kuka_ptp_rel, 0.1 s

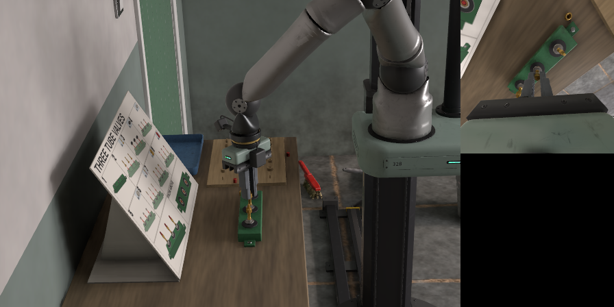R joints 18 42 -51 118 50 44 32, 275 -376 71, 2 1 -100, -73 68 -1, 11. Torso joints 521. Base. Camera 1824 -294 893, -90 -7 -42, -5 100 -6

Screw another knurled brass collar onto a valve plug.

PTP_REL {A1 -1.48, A2 1.28, A3 -2.11, A4 0.21, A5 2.15, A6 1.15, A7 10.86}
GRIP(0.0)
